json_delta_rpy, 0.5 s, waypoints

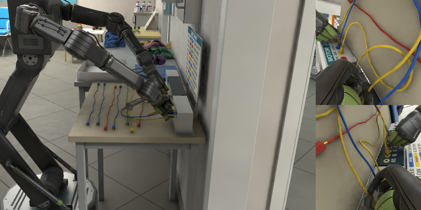R 610 -288 28, 59 0 -81, -1 100 -1, 0, tips 19 38 104, 19 55 106, 6 45 63, -10 43 56, -22 42 51. L 608 -45 35, 59 17 -79, 1 98 21, 0, tips 17 -38 106, 19 -54 109, 7 -45 62, -10 -43 56, -22 -41 51. Base. Camera 471 -1666 597, 6 94 -34, 100 -5 3

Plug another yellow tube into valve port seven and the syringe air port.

{"right": {"position": {"x": 5.0, "y": -1.9, "z": 1.6}, "rotation": {"roll": -0.1, "pitch": -1.1, "yaw": -1.2}, "thumb": {"thumb_x": -0.8, "thumb_y": 6.2, "thumb_z": -2.1}, "index": {"index_x": 0.6, "index_y": -7.3, "index_z": -2.1}, "ring": {"ring_x": -0.1, "ring_y": 0.1, "ring_z": -0.1}, "little": {"little_x": 0.5, "little_y": -0.1, "little_z": 0.4}}, "left": {"position": {"x": -0.1, "y": -2.0, "z": -2.1}, "rotation": {"roll": -0.1, "pitch": 0.3, "yaw": -0.1}, "thumb": {"thumb_x": 1.6, "thumb_y": -7.7, "thumb_z": -4.4}, "index": {"index_x": 1.4, "index_y": 7.5, "index_z": -5.2}, "middle": {"middle_x": 0.0, "middle_y": 0.0, "middle_z": -0.1}, "ring": {"ring_x": -0.1, "ring_y": -0.2, "ring_z": -0.4}, "little": {"little_x": 0.1, "little_y": 0.0, "little_z": 0.5}}, "base": {"forward": 0.6, "left": -0.2, "turn_left": 0.1}}
